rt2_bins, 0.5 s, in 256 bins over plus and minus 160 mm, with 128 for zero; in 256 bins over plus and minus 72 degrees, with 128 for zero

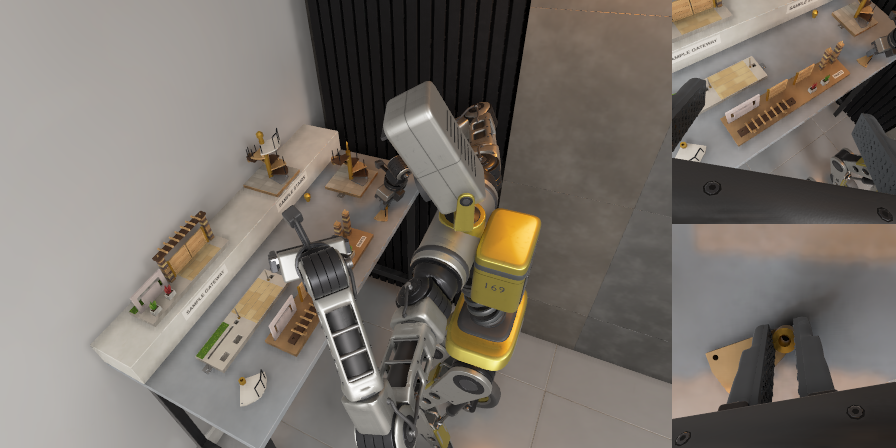R 391 -330 21, 33 -9 -94, -28 -96 0, 16. L 249 313 510, 59 -56 -58, -72 -70 -6, 110. Base. Camera -150 780 1153, 41 -59 -70, -88 -46 -12

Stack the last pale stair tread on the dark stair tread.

0 139 122 184 128 128 132 255 128 128 128 128 128 128 0 128 128 128
